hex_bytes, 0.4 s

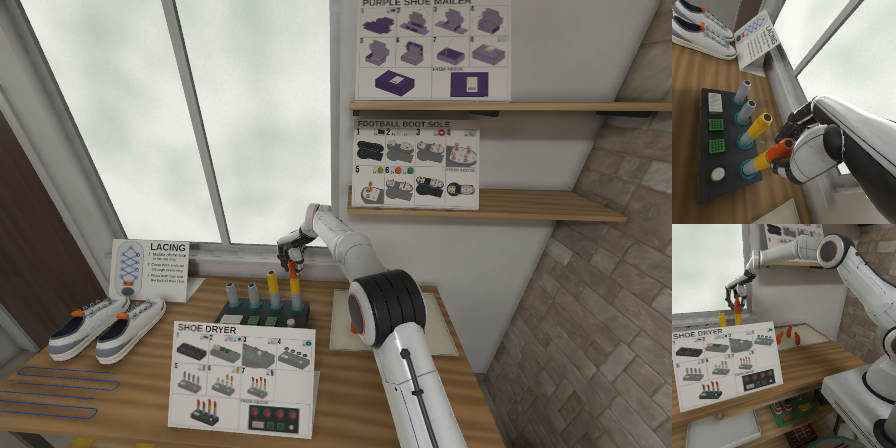R -164 582 752, 0 100 2, -73 -2 68, 27, tips 21 41 177, 33 89 178, 9 90 178, -14 61 79, -31 59 72. Base. Camera 853, 0 46 89, 100 0 0

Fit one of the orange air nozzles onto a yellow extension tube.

7FD802872800800800E96800800800800800800800800800800800800800800800800800800
